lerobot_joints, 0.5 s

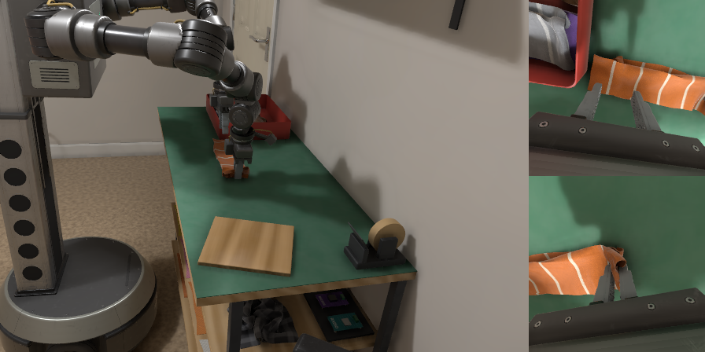R joints 96 33 -124 95 -49 8 -31, 534 -237 17, -1 19 -98, 5 -98 -19, 10. L joints 102 -4 -119 88 -58 11 5, 517 -7 74, 4 -5 -100, 4 -100 5, 48. Torso joints 675. Base. Camera 327 -1428 608, 21 87 -44, 98 -20 8
{"right_j1.pos": 95.8, "right_j2.pos": 33.0, "right_j3.pos": -124.1, "right_j4.pos": 95.3, "right_j5.pos": -49.3, "right_j6.pos": 8.0, "right_j7.pos": -30.6, "right_grip.pos": 9, "left_j1.pos": 101.8, "left_j2.pos": -3.5, "left_j3.pos": -119.4, "left_j4.pos": 87.5, "left_j5.pos": -57.7, "left_j6.pos": 10.9, "left_j7.pos": 4.5, "left_grip.pos": 43, "t1.pos": 674.7, "forward.pos": 0.0, "left.pos": 0.0, "turn_left.pos": 0.0}

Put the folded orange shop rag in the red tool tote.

{"right_j1.pos": 96.2, "right_j2.pos": 34.4, "right_j3.pos": -124.5, "right_j4.pos": 95.1, "right_j5.pos": -49.4, "right_j6.pos": 8.6, "right_j7.pos": -32.1, "right_grip.pos": 7, "left_j1.pos": 100.1, "left_j2.pos": -3.6, "left_j3.pos": -120.3, "left_j4.pos": 86.7, "left_j5.pos": -56.9, "left_j6.pos": 9.6, "left_j7.pos": 3.8, "left_grip.pos": 43, "t1.pos": 674.8, "forward.pos": 0.0, "left.pos": 0.0, "turn_left.pos": 0.0}
